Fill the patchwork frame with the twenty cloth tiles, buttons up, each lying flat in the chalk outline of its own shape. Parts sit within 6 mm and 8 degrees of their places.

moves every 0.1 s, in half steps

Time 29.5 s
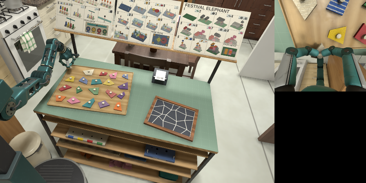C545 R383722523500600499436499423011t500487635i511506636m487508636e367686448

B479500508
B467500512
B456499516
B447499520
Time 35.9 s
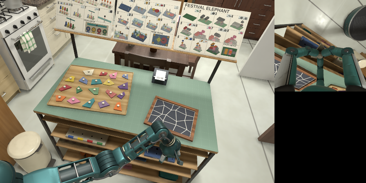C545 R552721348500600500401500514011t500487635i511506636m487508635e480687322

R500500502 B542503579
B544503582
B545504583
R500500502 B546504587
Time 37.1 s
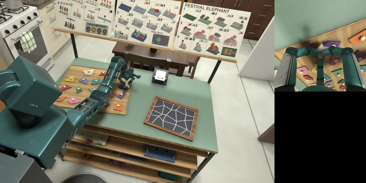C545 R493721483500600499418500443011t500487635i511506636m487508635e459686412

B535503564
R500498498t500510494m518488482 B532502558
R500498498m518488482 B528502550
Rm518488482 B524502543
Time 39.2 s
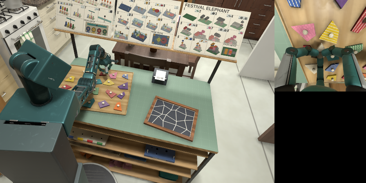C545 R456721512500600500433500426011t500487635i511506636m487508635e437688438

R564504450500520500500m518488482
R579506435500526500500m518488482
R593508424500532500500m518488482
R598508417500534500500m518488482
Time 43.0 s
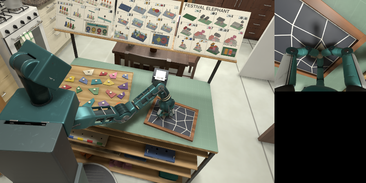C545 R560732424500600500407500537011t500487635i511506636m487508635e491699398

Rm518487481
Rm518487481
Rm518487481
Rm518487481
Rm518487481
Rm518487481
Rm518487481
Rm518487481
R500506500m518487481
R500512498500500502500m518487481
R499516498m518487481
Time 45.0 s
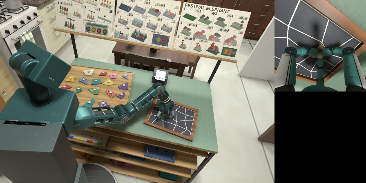C545 R560737424499600500407499537016t500484636i513507636m485509636e491700397

Rt500497500i503502500
hold
Rt500499500i501501500m500500501
R498498500m501499500
R498488500
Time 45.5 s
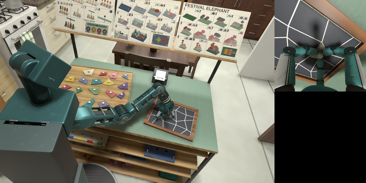C545 R560737424499600500407499537021t500481635i515509635m483510636e491700397

R498474501t500498500i502501500m499500500
R486464505500496500500t500496501i504502501m497501501
R467460510500492500500
R435464521500484500500i503502501
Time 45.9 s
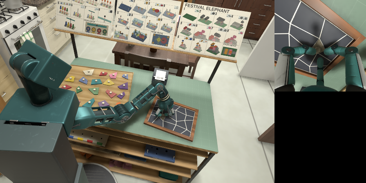C545 R557731425500600500406500535026t500478636i518510636m482511636e490700398

R406468533500476500500
R383476542498472500500
R371482549498468500500
R371490564500466502500
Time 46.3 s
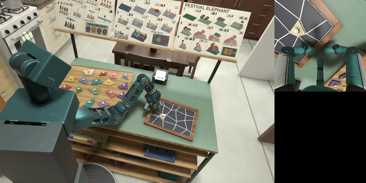C545 R535725433501600500401501517028t500477636i520511636m481511636e479710402

R380496580500464502500
R389500593500464502500
R392500597500466502500
R389500595500470502500
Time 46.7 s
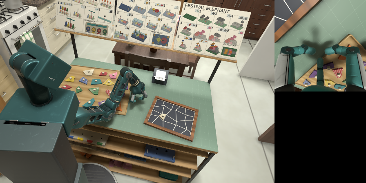C545 R511725451501600500400501492028t500477636i520511636m481511636e466713411

R384500587500470502500
R380500580500470502500
R377500573501472502500
R373500564502472500500
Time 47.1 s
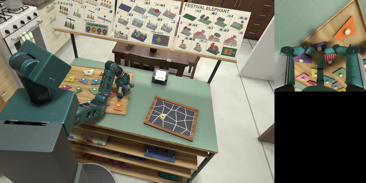C545 R487725468500600500404500471028t500477636i520511636m481511636e452713419

R369500557502472500500
R365498550500472500500
R362498543500472500500
R360498534502472500500
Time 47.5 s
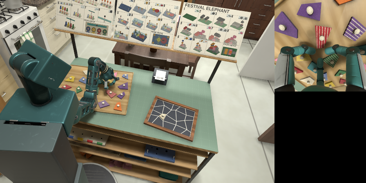C545 R459724478501600500412501453028t500477636i520511636m481511636e436713423

R360500528502470500500
R358500517502470500500
R358500509502468500500
R356500498501468502500
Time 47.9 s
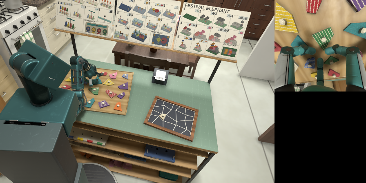C545 R430724482501600501424502435028t500477636i520511636m481511636e421713423

R358502491500468502500
R360508483498466501500
R363516479498464501500
R377522491498468501500
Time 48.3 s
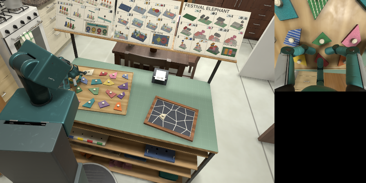C545 R401726479501600501442501418028t500477636i520511636m481511636e406714419

R397522508498474501500
R428520516500482502500
R458520512501490502500
R482514506501496502500
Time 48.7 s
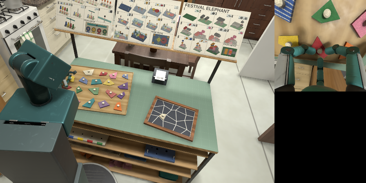C545 R384731481501600500454500411028t500477636i520511636m481511636e399712417

R493506502
hold
R500500500500500500500
hold
hold
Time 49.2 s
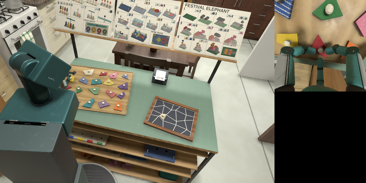C545 R383731481500600500455500411028t500477636i520511636m481511636e399712417

R502516499
R500530498
R500532498
R500520500t500504500i498499500m502499500
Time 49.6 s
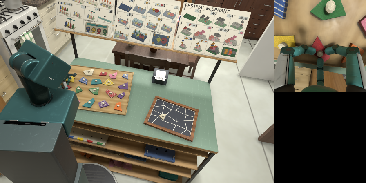C545 R384736481500600500455500411028t500477636i520511636m481511636e400714416

R500510500t500506500i496498500m504498500
hold
Rt500504500i496498500m504498500
Rt500503500i496498500m504498500
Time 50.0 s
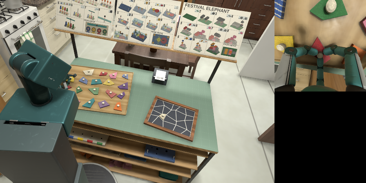C545 R384737481500600500455500411018t500484636i516509636m485509636e400715415

Rt500503500i496498500m504498500
Rt500504500i496497500m502499500
Rt500499500i496497500m499500500
Rt500502498i496498497m505497497
Rt500507494i490494491m512493491
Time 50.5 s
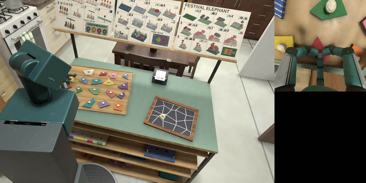C545 R384737481500600500455500411014t500485637i512507637m485508637e400715415

R500498500t500511492i488493488m515491488
R500480500t500510493i488493490m514492489
R504460499500504500500t500509494i489493491m513492490
R522456495502522500500t500509495m513492491
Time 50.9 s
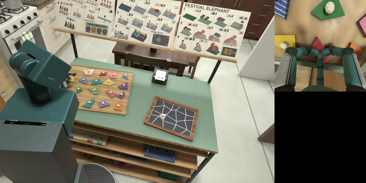C545 R384735481500600500455500411011t500486635i511507635m487507636e399713416

R545462492504546501500
R572464507514566501500
R592460528525578500500t500510494i487492490m515491489
R609460545533578498500t500511492i485491488m516490487
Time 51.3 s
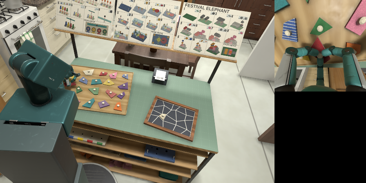C545 R397725483501600510422507438011t500486635i512507635m487507636e402711419

R617460551536574496500t500513491i483490486m518489485
R623468552534570496500m518489485
R626474551531568499500m518489485
R627484553530566505500m518489485
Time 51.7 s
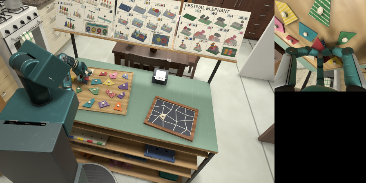C545 R422718494512594530402517487011t500486635i511507635m487507636e411708425

R629490556532566512500
R625498563534566521500
R619502568538568530500
R610508566540568538500
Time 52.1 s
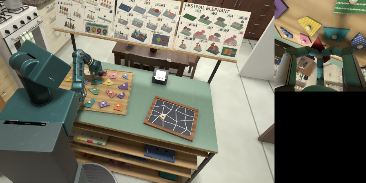C545 R448717507518588545407500536011t500486635i511507635m487507636e424701432

R601512559541568545500
R591510549540570549500
R584508535535572552500
R582504520531572551500
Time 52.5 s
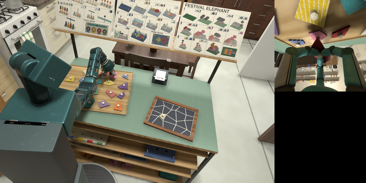C545 R468719518516579559442459571011t500486635i511507635m487507636e439691436

R580502509527574552500
R581500497525576551500
R581500487523576551500
R579500478521576548500
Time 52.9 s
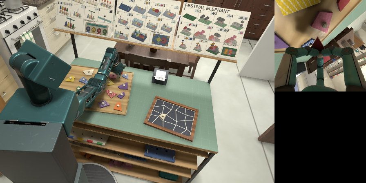C545 R485720518522575563503435576011t500486635i511507636m487507636e453684435

R579498472521576548500
R574498464521576550500
R572500458521576550500
R566498450518576552500
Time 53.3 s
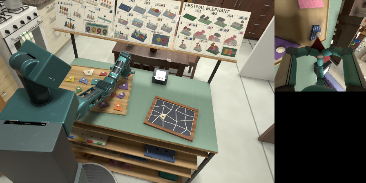C545 R501720511529575559561437548011t500486635i511507636m487507636e465686430

R559498444518574554500
R551496434515572555500
R543496424513572557500t500512492m517489485
R536492412510570560500m517488485
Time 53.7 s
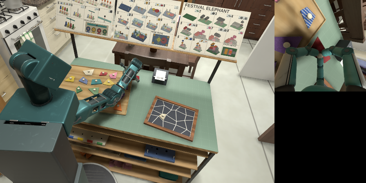C545 R511719498529580552594466500011t500486635i511507636m487507636e475694420

R533490399506570561500m517488485
R532490384502570560500m517488485
R535494373497568557500m517488485
R542500368493566548500m517488485
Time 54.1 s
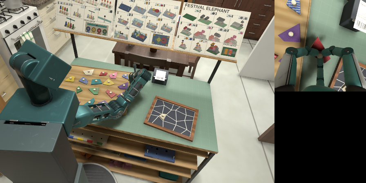C545 R518717474517589543588506453011t500486635i511507636m487507636e482703405

R550506370487566538500m517488485
R553514373482566531500m517488485
R555522375477568525500m517488485
R553532375472568524500t500511493i485491487m516489486
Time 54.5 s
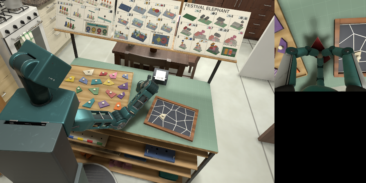C545 R527719451512595529559517421011t500486635i511507636m487507636e487709392

R550536378470570524500t500512492i483490486m517488485
R544536393472570522500m517488485
R540534413477568519500i483490485m517488484
R539526441485560511500m517488484
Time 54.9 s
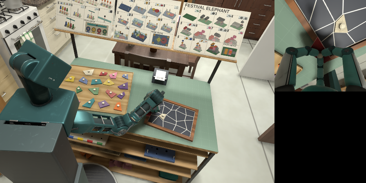C545 R538727425502600504506504400011t500486635i511507636m487507636e489710384

R535520467493548504500m517488484
R522516487498528501500m517488484
R509518496498512500500t500511493i485491487m516489486
R502512500t500508495i488493490m512491490
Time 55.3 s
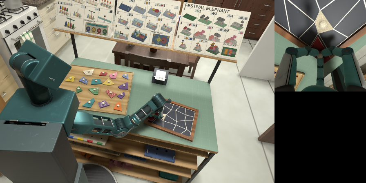C545 R543731420500600500482500402011t500486635i511507636m487507636e489711382

Rm512491490
Rm512491490
R500500500m512490489
Rm512490489
Rm512490489
Rm512490489
Rm512490489
Rm512490489
Rm512490489
R498502500m512490489
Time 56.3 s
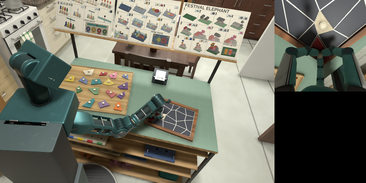C545 R543732420500600500482500402011t500486635i511507636m487507636e489712383

R498508500500498500500m512490489
R498514500m512490489
R500516500500498500500m512490489
R500516500m512490489
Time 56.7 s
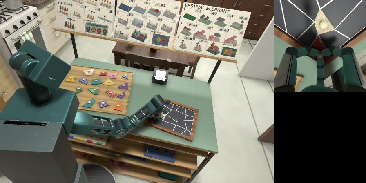C545 R543734420500600500484500401011t500486635i511507636m487507636e488713382

R500516500m512490489
R500514500t500506497i491495493m509492493
R500508500t500502499i497498498m503497498
Rt500499500i501500500m499500500
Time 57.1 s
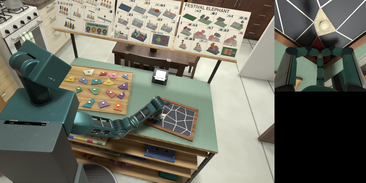C545 R543737420500600500484500401012t500486636i512507636m487507636e487714382

Rt500499500
Rt500498500i501501500m499501500
Rt500498500i502501500m498501500
Rt500497500i503502500m497502500
Rt500497499
Rt500497499i503502500m497502500
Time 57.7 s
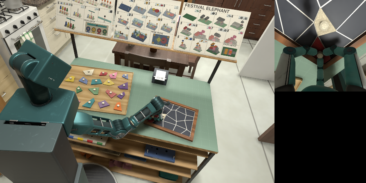C545 R543737420500600500484500401019t500482636i515509636m484509636e487714382

hold
R500498500t500501500
R500486500i499500500
R498472501t500498501i503502500m497502501
R487462511500494500500m498501501
